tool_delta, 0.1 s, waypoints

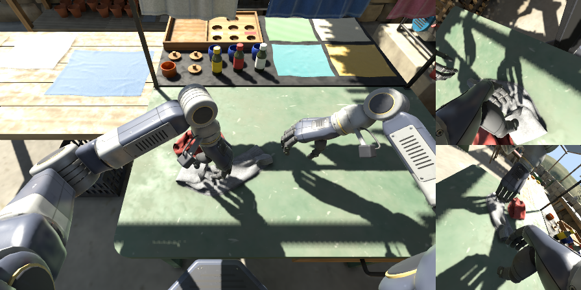R 237 528 340, 0 100 0, -97 -1 26, 50, tips 15 14 125, 21 79 125, 4 79 125, -12 80 122, -28 82 109. L -32 542 292, -41 90 12, -87 -43 25, 42, tips 15 -18 124, 21 -75 125, 4 -75 125, -13 -76 122, -28 -78 110. Base. Head 0 55. Camera 1401, 0 82 57, 100 0 0

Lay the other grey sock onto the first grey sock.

R500501500500500501499t500499500i500499500m500500500r500500500l500500500 L497532498520499506503t500502500i500499500m500499500r500499500l500499500 B499500500 E497497
